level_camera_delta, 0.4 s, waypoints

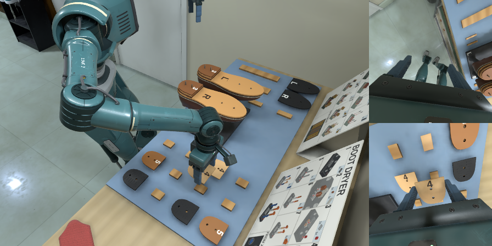R 60 693 499, 0 100 0, -57 0 -82, 70. L 42 506 1201, 1 100 1, 29 0 -96, 92. Base. Camera 786, 0 70 72, 100 0 0

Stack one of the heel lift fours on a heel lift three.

R488419617500500501493 L500500500500500500500
